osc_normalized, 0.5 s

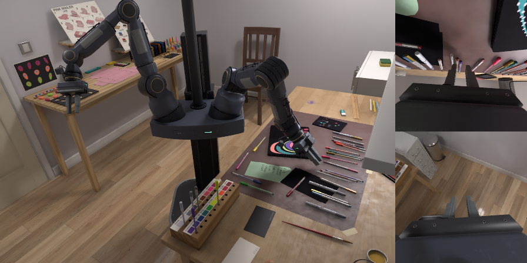R 313 -480 348, 61 2 -80, 3 -100 0, 24. L 300 532 43, 37 60 -71, -85 52 0, 20. Base. Camera 1304 171 820, -85 -12 -51, -8 99 -10

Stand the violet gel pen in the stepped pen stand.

[0.000, 0.000, 0.000, 0.000, 0.000, 0.000, 0.56, 0.029, 0.045, -0.142, 0.008, -0.009, 0.000, 0.75, 0.000, 0.000, 0.000]
